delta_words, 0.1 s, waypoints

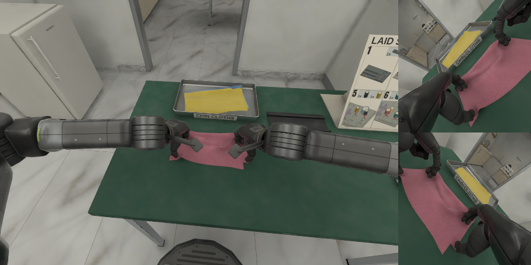R 142 501 326, 2 100 4, -24 -3 97, 49, tips 15 14 124, 23 78 125, 6 78 125, -10 40 66, -22 39 60. L -66 501 342, -2 100 2, -31 1 -95, 54, tips 15 -12 124, 23 -81 125, 6 -82 125, -10 -40 66, -22 -39 59. Base. Head 6 49. Camera 516, 0 78 62, 100 0 0

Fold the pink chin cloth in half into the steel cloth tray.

R down 2 away 1 cw 2 open 7t500494501i500500500m500500500r500500500l501500499 L left 1 down 2 away 3 ccw 1 close 39t502472495i500513499m500512498r500500497l501500497 B500501500 E501500
